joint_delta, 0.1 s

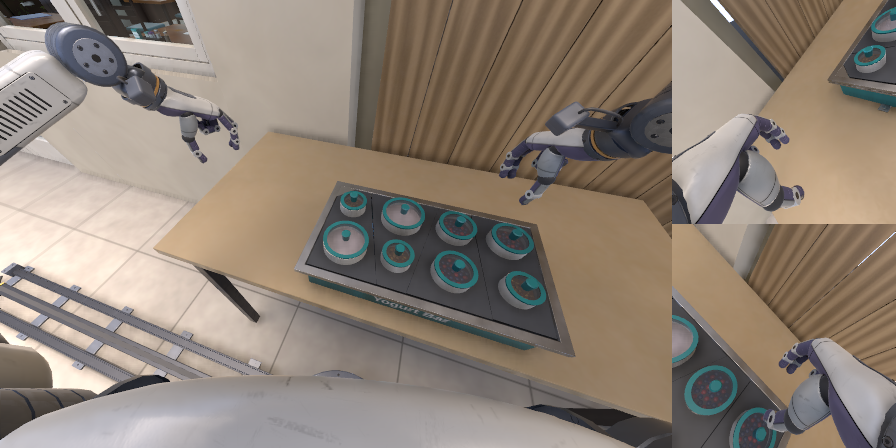R joints 116 79 -97 124 78 -76 47, 482 -330 237, 0 0 -100, 100 0 0, 60, tips 15 9 125, 24 84 125, 6 84 126, -10 40 66, -22 39 59. L joints 92 67 -74 99 98 -70 -6, 559 300 238, 0 0 -100, -77 64 0, 60, tips 15 -9 124, 24 -84 126, 6 -85 125, -10 -40 66, -21 -39 59. Torso joints 606. Base. Camera 125 4 531, 62 4 -78, 6 -100 0

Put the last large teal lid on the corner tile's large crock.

R499515504492510504470499t500500500i500499500l500500500 L500500500499500500499499t500500500i500500500r500500500l500500500 B500500500
